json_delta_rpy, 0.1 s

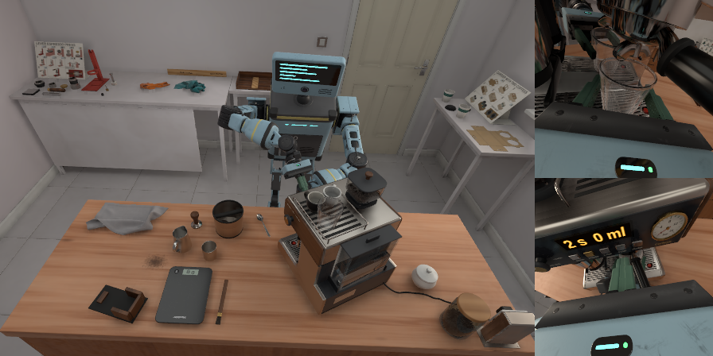R 663 -12 267, 74 37 -56, 45 -89 1, 0. L 749 17 124, 99 8 -14, 8 -100 0, 72. Base. Camera 1509 -165 1075, -75 0 -66, -3 100 3

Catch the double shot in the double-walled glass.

{"left": {"grip": 0.57}}
